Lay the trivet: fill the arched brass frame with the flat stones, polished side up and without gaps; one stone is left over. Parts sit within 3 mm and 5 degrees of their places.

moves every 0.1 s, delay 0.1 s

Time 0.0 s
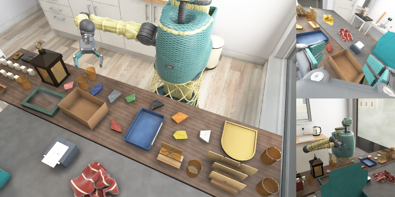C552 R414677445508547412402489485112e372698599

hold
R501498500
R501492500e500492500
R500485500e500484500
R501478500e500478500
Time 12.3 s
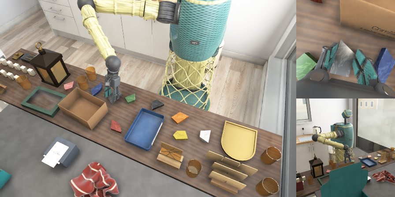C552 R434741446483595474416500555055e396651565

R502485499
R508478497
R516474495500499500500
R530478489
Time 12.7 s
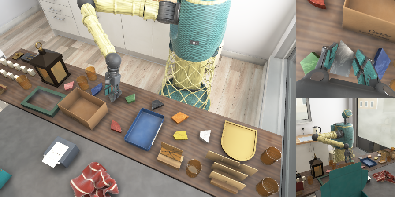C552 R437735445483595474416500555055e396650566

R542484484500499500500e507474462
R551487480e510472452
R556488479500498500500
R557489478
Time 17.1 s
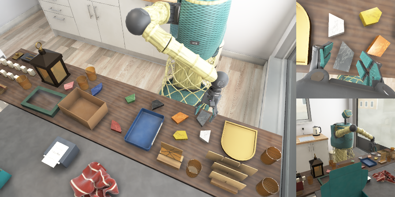C552 R573734403482595473418500557080e485620454

hold
hold
R499506500500500500487
R497512500
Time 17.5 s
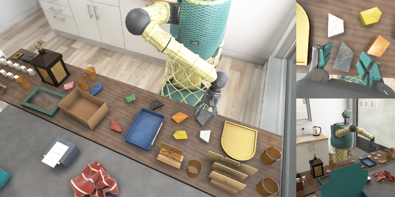C552 R573734402482595473418500557080e485620454

R497514500500501501500
R498513500
R499510500
R500506500
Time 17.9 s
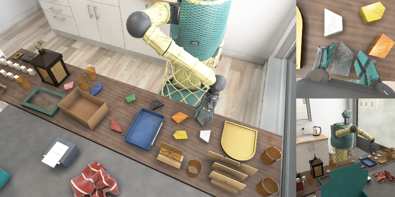C552 R571740402481594473418500558067e485622453

R500502500
hold
R500500500500500500460
R500500500500500500460
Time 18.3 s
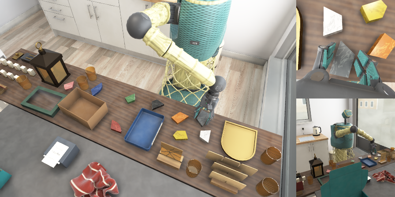C552 R571741402481594473418500558067e486623452

R500500500500500500460
R500499500500500500490
R500499500500500500490
R500499500500500500490
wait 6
R500499501
hold
hold
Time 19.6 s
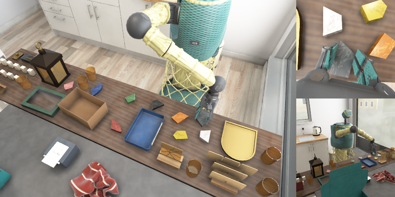C552 R571741402481594473418500558055e485623452

hold
R501493500
R502486500
R505479498500499500500
R511475494500498500500
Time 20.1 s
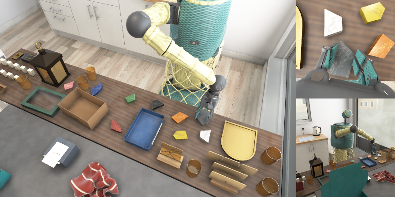C552 R572738402481594473418500558055e485622453

R523477486500496500500
R536483479500495500500
R544489474500494500500
R548491471500493500500
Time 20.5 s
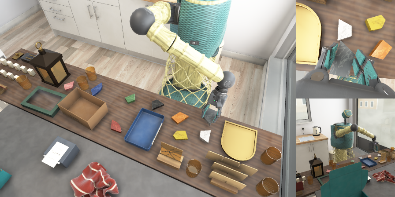C552 R581729397482594472415500553055e492619452

R546494472499492500500
R542497475499493500500
R534501480499495499500
R525505485499496499500
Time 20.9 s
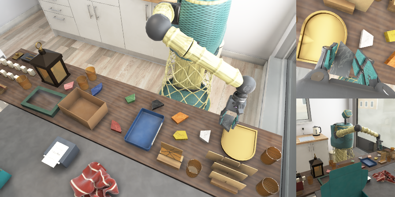C552 R602727385485594471410499544055e509624447

R516507491499497499500
R509507495500498500500
R504506498e502508497
R501505500
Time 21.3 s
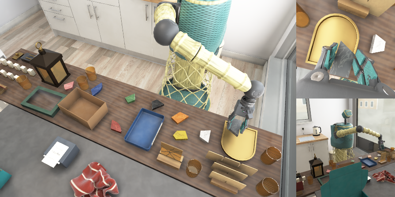C552 R610730380487594470408500540055e516628444

R499503500
R499502500
hold
R500500501
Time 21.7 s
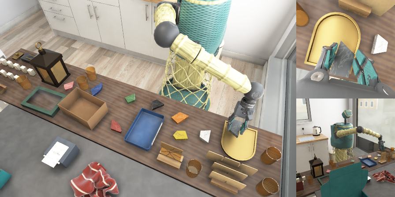C552 R610732380487594470408500540055e517630444

hold
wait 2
R499500500
R498502501
R497503501
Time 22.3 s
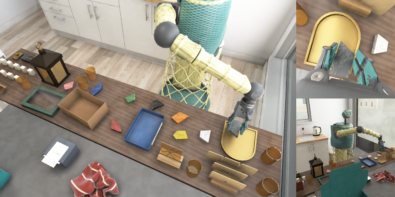C552 R610732380486594470408500540055e516630444

R497503501
R496503502
R496503502
R498503501
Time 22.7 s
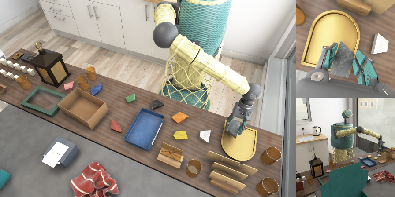C552 R608734381486594470408500540055e515630444

R499504500
R500504500
R501504500499500500500
R501504501
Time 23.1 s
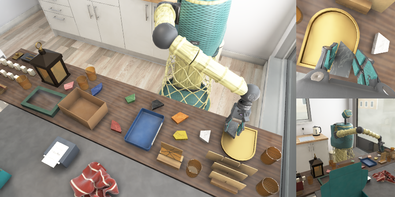C552 R607736381486594470408499540055e515631443

R500504501
R499503501
R499502502
R499502503
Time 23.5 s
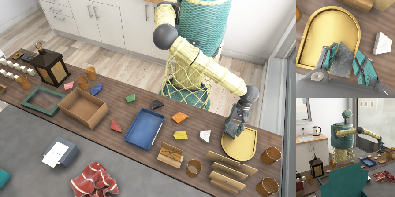C552 R607738381486594469408500540055e515632443

R500502502
R500503501
R500503501
hold
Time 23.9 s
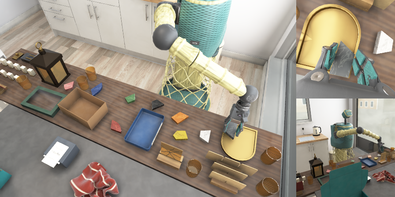C552 R607739381486594469408500540055e515633443

R500501501
hold
hold
R500499500
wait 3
R500500500500500500510
R500500500500500500508
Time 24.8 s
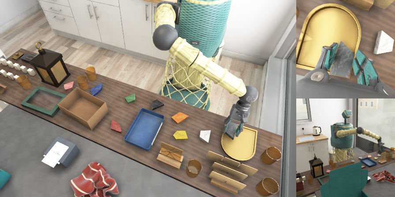C552 R607739381486594469408500540055e515633443

hold
hold
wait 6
R500495501
R499488502
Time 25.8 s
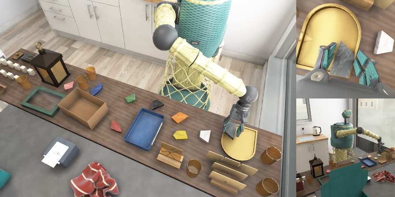C552 R607740381487594469408500540063e515633443

R493480504501500500500
R485475507
R471479513503501500500
R459486518504502500500
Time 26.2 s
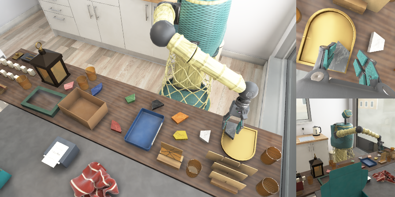C552 R604732383486594470408500540063e511628445

R450489522503502499500
R445489525503502497500
R444489526502501496500
R443490525500501495500
